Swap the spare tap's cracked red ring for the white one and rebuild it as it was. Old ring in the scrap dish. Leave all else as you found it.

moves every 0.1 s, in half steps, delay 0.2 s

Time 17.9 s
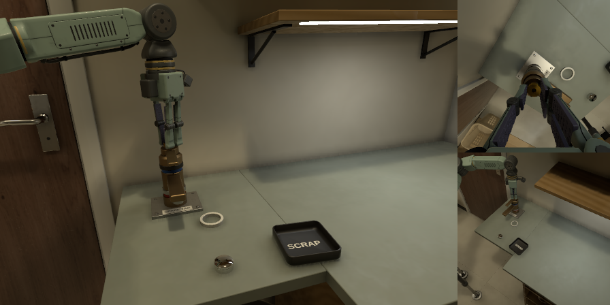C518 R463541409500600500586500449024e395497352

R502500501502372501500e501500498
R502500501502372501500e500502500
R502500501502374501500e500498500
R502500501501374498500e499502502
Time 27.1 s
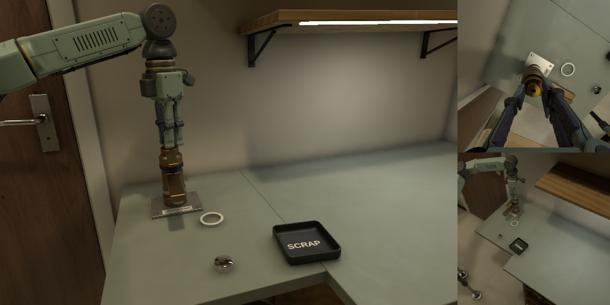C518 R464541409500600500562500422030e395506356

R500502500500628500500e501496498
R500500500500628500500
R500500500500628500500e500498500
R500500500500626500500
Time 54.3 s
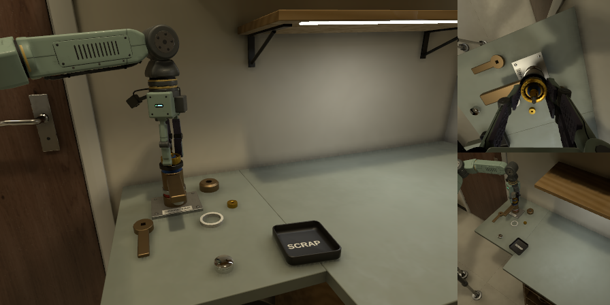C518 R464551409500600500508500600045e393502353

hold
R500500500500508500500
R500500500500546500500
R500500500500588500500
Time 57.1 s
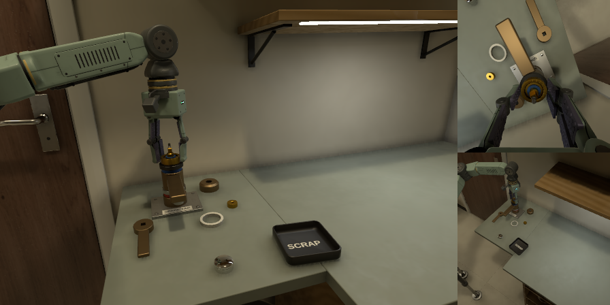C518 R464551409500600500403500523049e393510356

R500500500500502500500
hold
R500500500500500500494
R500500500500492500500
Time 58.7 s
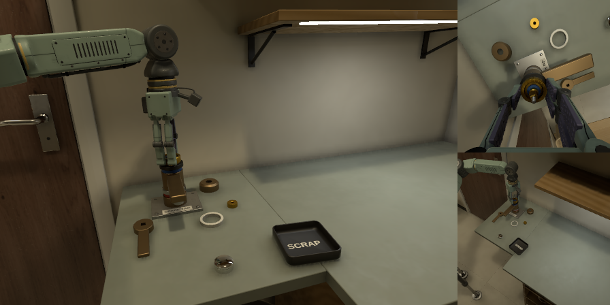C518 R463551409500600500500500400045e393501353

R502500501503374500500
R502500501503372500500e499506502
R500500500502374501500
R500500500502372501500e500500500
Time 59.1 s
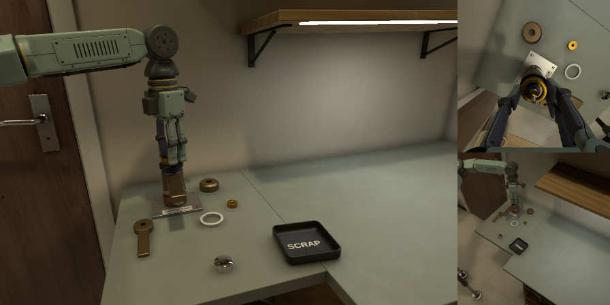C518 R463551409500600500579500438045e394500352

R500500500502372501500e500498500
R500500500500370500500e499508504
R500500500500374500500e500504503
R500500500502370501500e500500500
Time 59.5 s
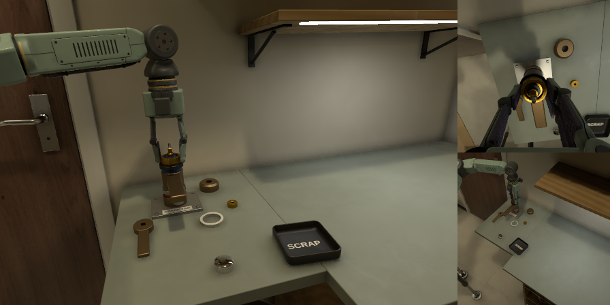C518 R463551409500600500597500523045e393500352

R500500500500372500500e500500500
R500500500500380500500
R500500500500424500500
R500500500500470500500
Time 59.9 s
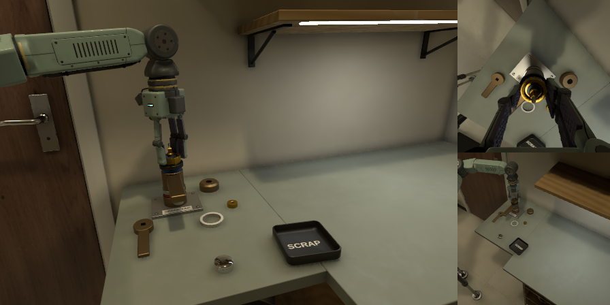C518 R464551409500600500543500590045e393501353

R500500500500494500500
hold
R500500500500500500510
R500500500500500500505
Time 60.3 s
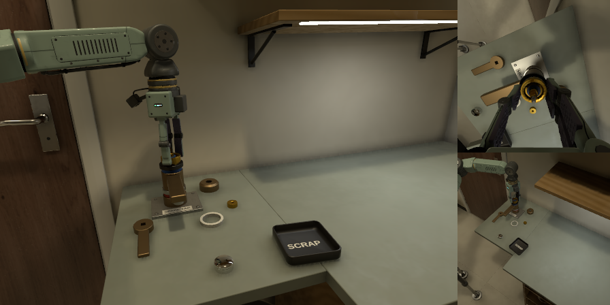C518 R464551409500600500510500600045e394499352

hold
hold
R500500500500506500500
R500500500500542500500e497518507
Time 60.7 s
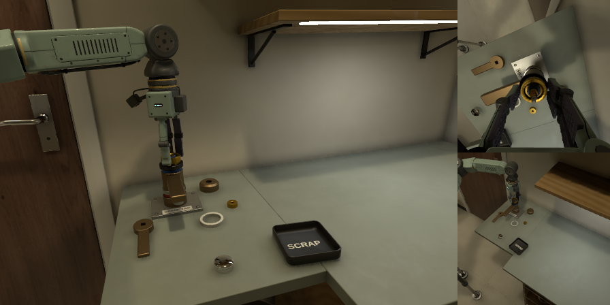C518 R464551409500600500510500600050e394499352

R500500500500584500500
R500500500500610500500
R500500500500622500500
R500500500500628500500
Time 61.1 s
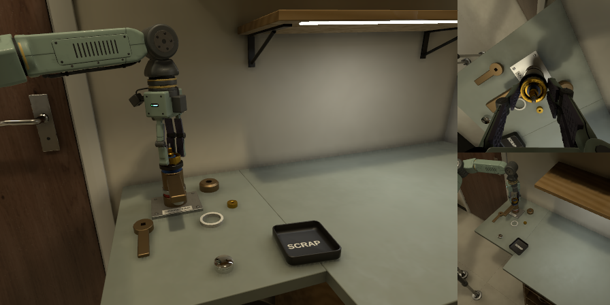C518 R463551409500600500537500593050e393502353

R500500500500628500500
R500500500500628500500
R500500500502628501500e502508504
R500500500502626501500
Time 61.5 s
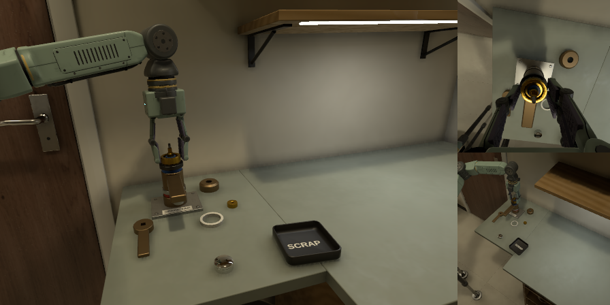C518 R463551409500600500595500531050e393508355

R500500500500630500500e502508504
R502500501499630502500e501496498
R500502500499626502500
R500500500500624500500e499506502
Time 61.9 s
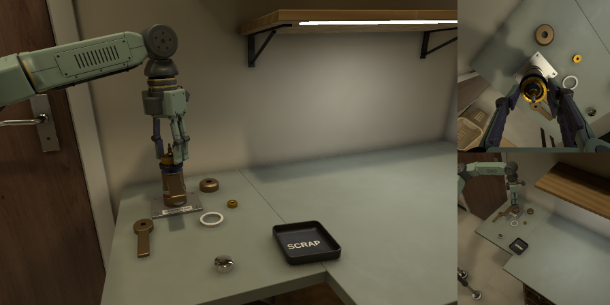C518 R464551409500600500583500444050e393510356

R500500500498628499500e500492497
R499500502500628500500
R500500500500628500500e499506502
R500500500500628500500e500498500
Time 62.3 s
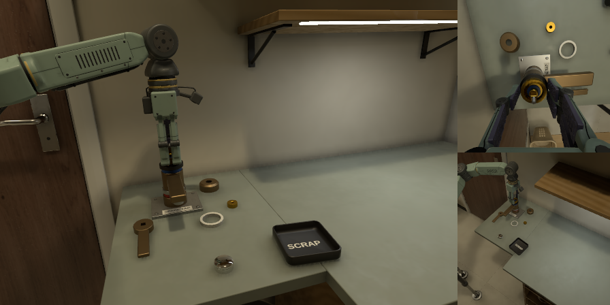C518 R464551409500600500509500400050e393510356

R500500500500630500500
R500500500500628500500e500494497
R500500500500626500500e501494498
R500500500500620500500
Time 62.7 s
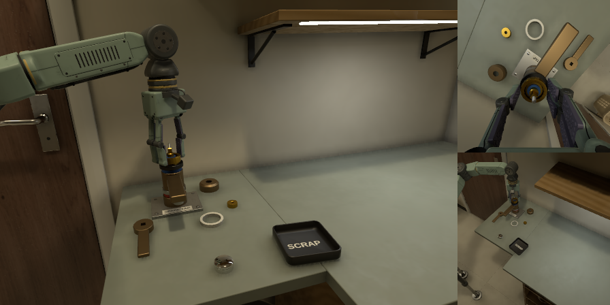C518 R463551409500600500427500432050e393510356

R501500498500606500500e500506503
R500500500500578500500e501486496
R497500500499548502491
R500498500500522500500
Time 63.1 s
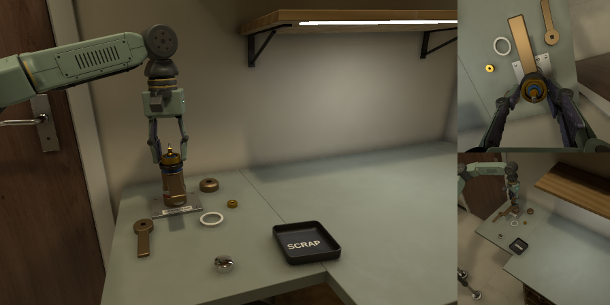C518 R464551409501600500400501508050e393510356

hold
hold
hold
R500502500500500500494
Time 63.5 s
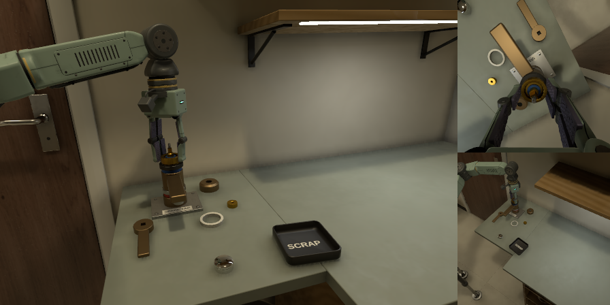C518 R464551409500600500405500530045e393509356

R500502500500492500500
R500502500500450500500
R500502500500404500500
R500502500500376500500
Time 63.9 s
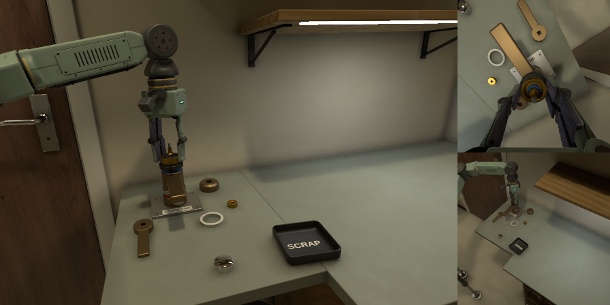C518 R464551409500600500404500528045e393509356

R500502500500372500500e504460485
R500502500500374500500
R500502500500372500500e502484494
R500502500500372500500e501496498
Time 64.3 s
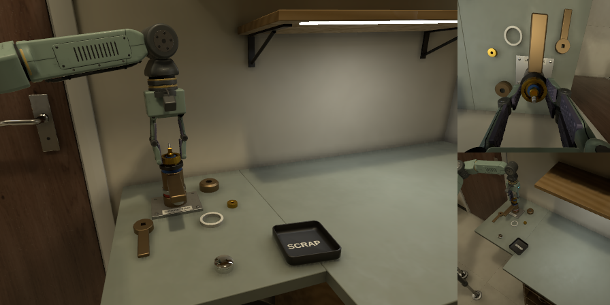C518 R464551409500600500411500455045e393503353

R500502500500372500500e497510503
R500502500500374500500
R500502500500372500500e499504502
R501502498500374500500e500500500
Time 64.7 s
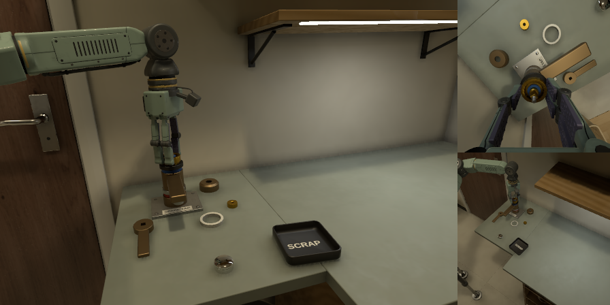C518 R463550409500600500480500402045e394501353

R501502498500372500500e498500499
R501502498500372500500e500500500
R500502500500370500500e500496497
R500500500502374501500e499506502
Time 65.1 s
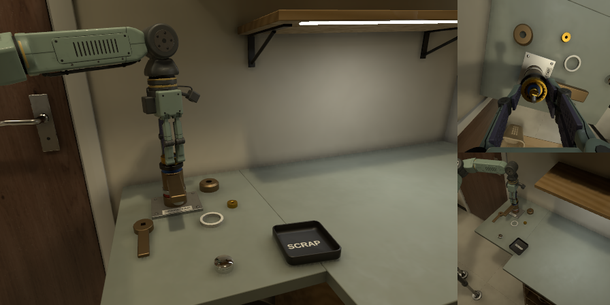C518 R463550409500600500564500423045e394500352

R500500500502374501500
R503500500502372501500e499508504
R502498501502374501500
R502498501500374500500e500504503
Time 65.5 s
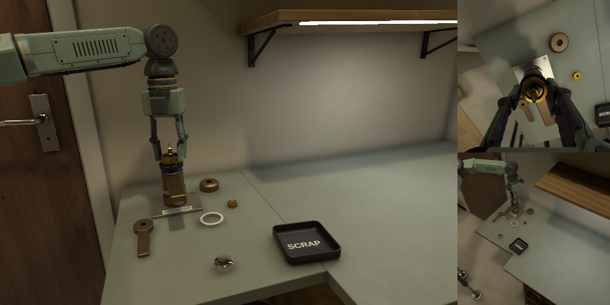C518 R463550409500600500600500503045e394500352

R502498501500374500500e500502500
R500496500500374500500e502500501
R500496500500384500500e501496498
R500496500500424500500
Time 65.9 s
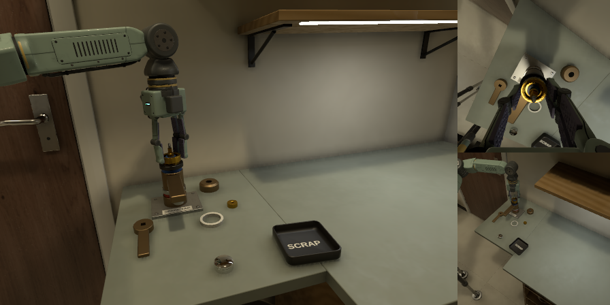C518 R463550409500600500559500581045e394501353

R500500500500468500500
Re499504502
R500500500
hold
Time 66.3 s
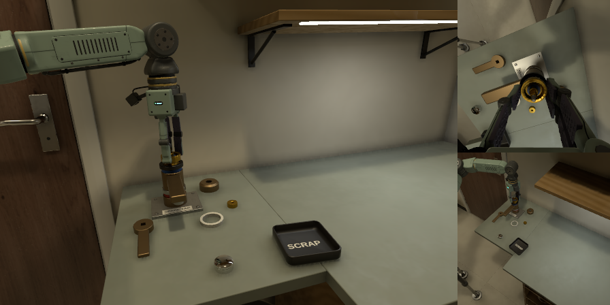C518 R464550409500600500507500600045e394500352

R500496500
R500476500500502500500
R503450500500506500500
R513426503502522501500
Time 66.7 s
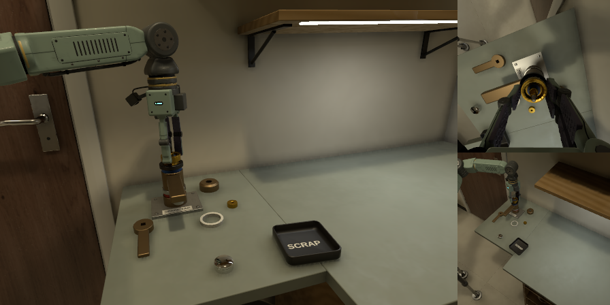C518 R463550409500600500507500600045e394500353

R525420505500538500500
R546450509500548500500
R563498515500550500500
R576556518500560500500
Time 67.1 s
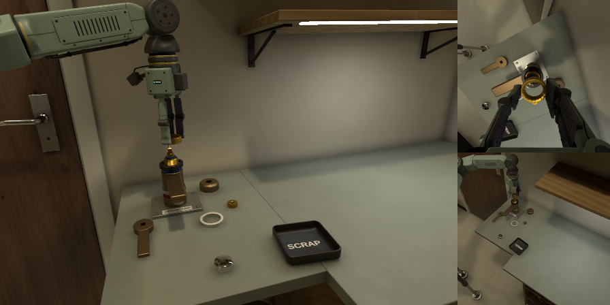C518 R466537409500600500521500598045e398496353

R577592519500570500500
R573614515500578500500
R565622515501578498500
R554628510501576498500
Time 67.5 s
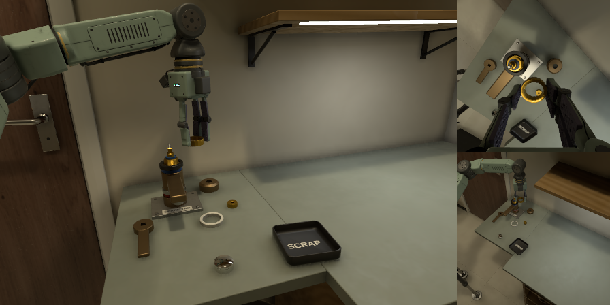C518 R480544413500600499559501581045e408501361

R541622510501570498500e520574526
R526602506501550498500e509566518
R513572503501526498500e501544508
R503538500
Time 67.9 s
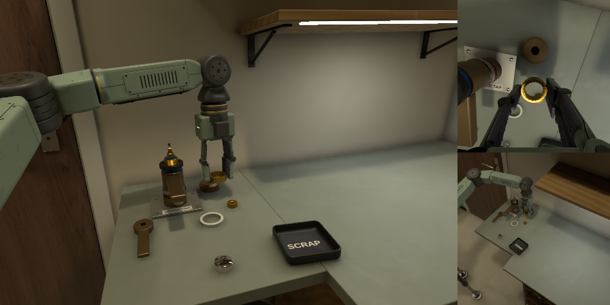C518 R491569415499600499592501539045e415516368

R500516500500502500510
R497504500500500500504
hold
R500500500
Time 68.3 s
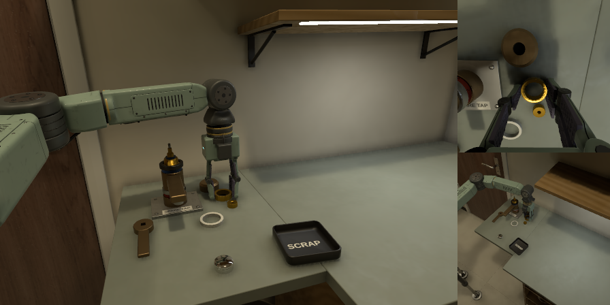C518 R493580415500600500596500528045e415522370

hold
hold
hold
hold
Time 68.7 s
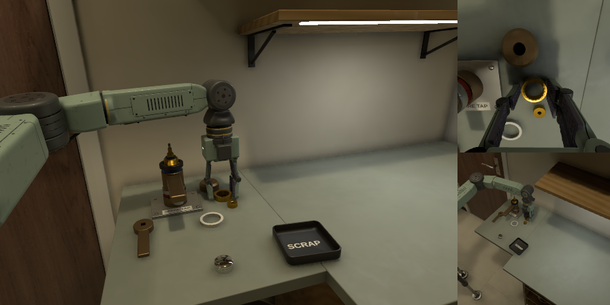C518 R493580415500600500596500528049e415522370

hold
R498476499500500500508
R498446499
R491408498
R484384497500500500514
R468368495
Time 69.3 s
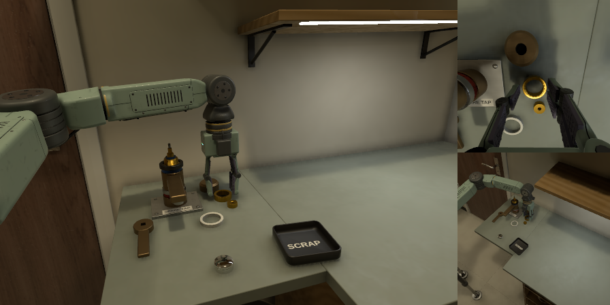C518 R493575415500600500596500528053e415520369

R454372491
R435380485
R420396481
R411436479
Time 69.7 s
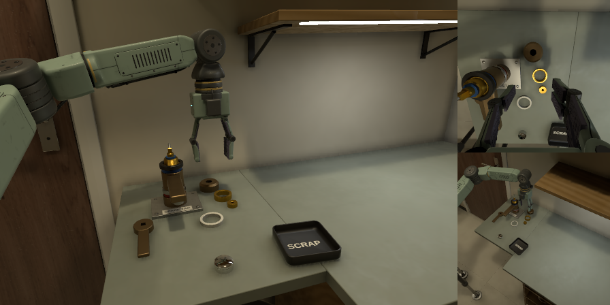C518 R487550414500600500596500528066e413507365

R414486482e434504470
R429546486
R452588489
R477592494
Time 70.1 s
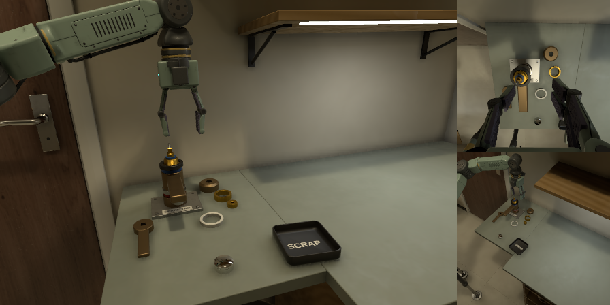C518 R470536410500600501596500528066e401502358

R491570498500500500494
R497540500
R500518500500500500484
hold
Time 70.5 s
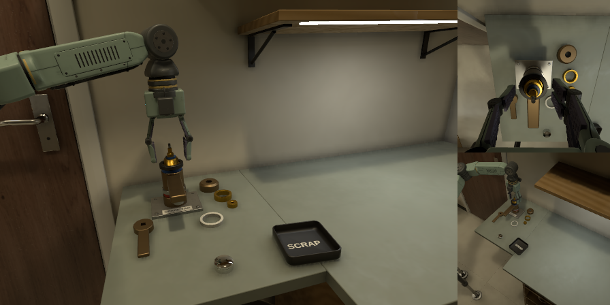C518 R464552409500600500596500528065e392510356

hold
hold
hold
R500500500500500500493
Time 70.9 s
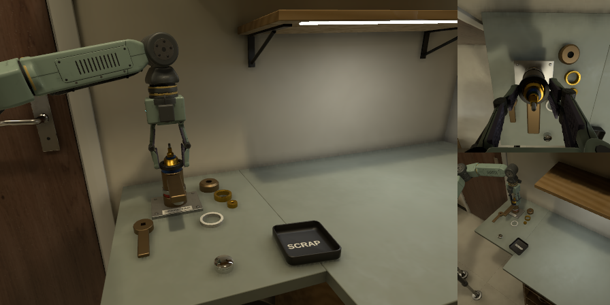C518 R463554409500600500596500528055e392511356

R500500500500500500504
hold
hold
hold
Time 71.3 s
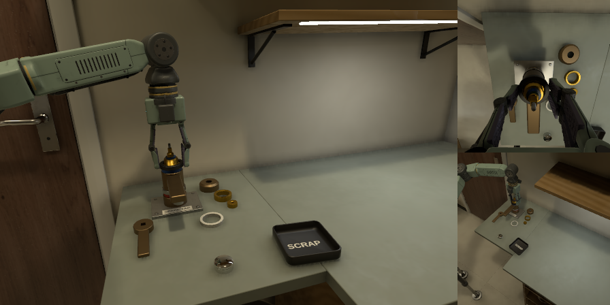C518 R463554409500600500596500528054e392511356

hold
R500478500
R501452498
R507416495
R516396487
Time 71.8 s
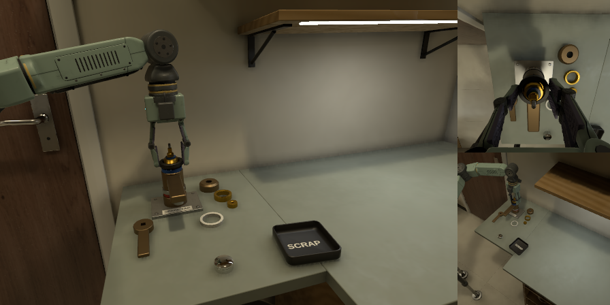C518 R463552409500600500596500528054e392510356

R536402468
R560422448
R586460433
R598496427
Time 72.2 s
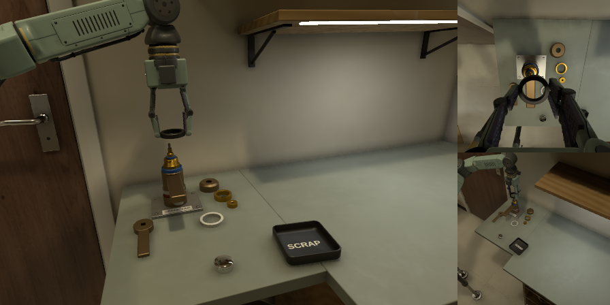C518 R469533404501600500596499528054e397501355

R606528429e552498524
R606544439e557508531
R608560449
R609564457
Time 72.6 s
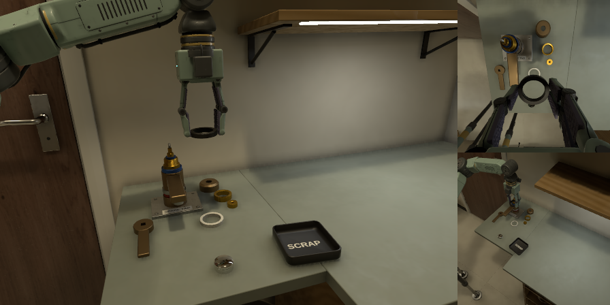C518 R489533390500600500596500528054e406495357

R611570464
R612572470
R612570473
R615566473
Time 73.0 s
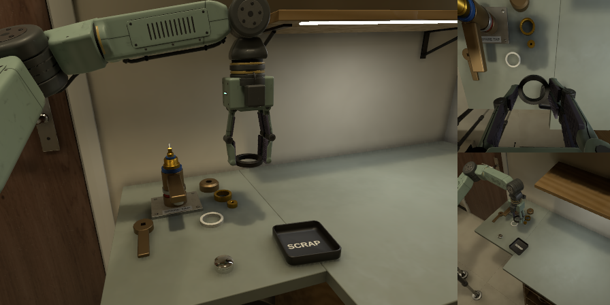C518 R511546381499600500596501528054e421498364

R617560474
R621560475e612536511
R623558479
R619558483
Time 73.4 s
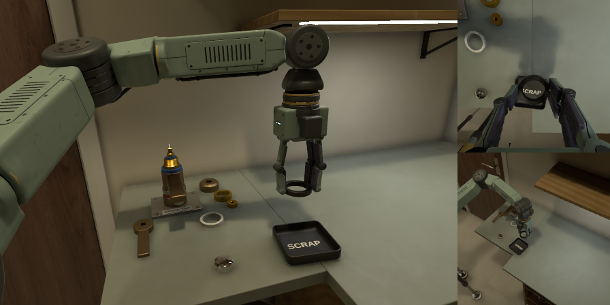C518 R535559375499600500596501528054e442502368

R616560491
R605564498
R576562502
R540554504
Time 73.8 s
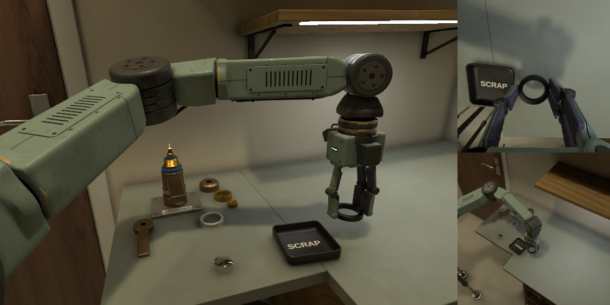C518 R558571372499600500596501528054e466510367

R513532506
R502516504501500498510
R500506503500500500504
R499502502
